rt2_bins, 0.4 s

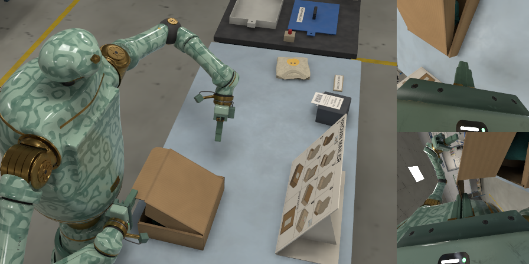R 226 -27 163, -4 100 0, -2 0 -100, 2. L 394 311 155, 3 -47 -88, -21 86 -46, 0. Base. Camera 775 -978 1366, -25 71 -66, 95 32 -1

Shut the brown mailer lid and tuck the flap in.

0 127 128 120 129 119 128 254 128 128 128 128 128 128 255 128 128 128
